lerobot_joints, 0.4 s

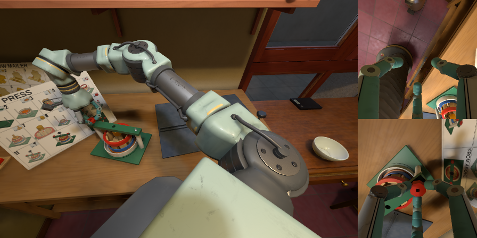R joints 99 15 -104 59 -107 102 -128, 625 -112 164, -1 0 -100, 75 -66 -1, 25, tips 0 -21 146, 21 11 146, -16 9 146. L joints 97 54 -84 106 -126 124 20, 473 296 218, 0 0 -100, 98 18 0, 60, tips 0 38 147, 33 -19 147, -33 -19 146. Torso joints 366. Base. Head -49 46. Camera 80 -59 582, 45 -53 -72, -76 -65 1
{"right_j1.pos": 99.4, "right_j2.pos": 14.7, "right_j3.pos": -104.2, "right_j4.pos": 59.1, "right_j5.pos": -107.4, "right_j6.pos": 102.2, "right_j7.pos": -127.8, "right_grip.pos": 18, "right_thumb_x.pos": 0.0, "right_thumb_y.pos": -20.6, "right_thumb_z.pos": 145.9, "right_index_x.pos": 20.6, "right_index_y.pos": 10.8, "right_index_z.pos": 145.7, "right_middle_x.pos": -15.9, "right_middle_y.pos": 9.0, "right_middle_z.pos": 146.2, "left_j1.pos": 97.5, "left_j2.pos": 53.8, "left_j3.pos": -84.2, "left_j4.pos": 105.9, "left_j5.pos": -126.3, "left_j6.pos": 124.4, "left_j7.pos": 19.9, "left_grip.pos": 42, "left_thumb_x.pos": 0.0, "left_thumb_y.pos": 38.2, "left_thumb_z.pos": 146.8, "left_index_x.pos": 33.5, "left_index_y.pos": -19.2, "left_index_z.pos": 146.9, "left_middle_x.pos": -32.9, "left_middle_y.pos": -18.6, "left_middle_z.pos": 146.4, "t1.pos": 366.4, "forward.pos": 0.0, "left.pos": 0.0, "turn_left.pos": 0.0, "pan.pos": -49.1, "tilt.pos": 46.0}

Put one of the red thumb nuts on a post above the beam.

{"right_j1.pos": 98.1, "right_j2.pos": 15.1, "right_j3.pos": -101.6, "right_j4.pos": 59.6, "right_j5.pos": -110.4, "right_j6.pos": 103.9, "right_j7.pos": -82.1, "right_grip.pos": 8, "right_thumb_x.pos": 0.0, "right_thumb_y.pos": -6.6, "right_thumb_z.pos": 139.8, "right_index_x.pos": 6.2, "right_index_y.pos": 2.6, "right_index_z.pos": 138.9, "right_middle_x.pos": -4.9, "right_middle_y.pos": -3.0, "right_middle_z.pos": 139.2, "left_j1.pos": 97.5, "left_j2.pos": 53.8, "left_j3.pos": -84.2, "left_j4.pos": 105.9, "left_j5.pos": -126.3, "left_j6.pos": 124.4, "left_j7.pos": 19.9, "left_grip.pos": 42, "left_thumb_x.pos": 0.0, "left_thumb_y.pos": 38.6, "left_thumb_z.pos": 146.9, "left_index_x.pos": 33.3, "left_index_y.pos": -19.2, "left_index_z.pos": 147.0, "left_middle_x.pos": -33.0, "left_middle_y.pos": -18.8, "left_middle_z.pos": 146.3, "t1.pos": 366.3, "forward.pos": -0.1, "left.pos": -0.1, "turn_left.pos": 0.0, "pan.pos": -49.0, "tilt.pos": 46.0}
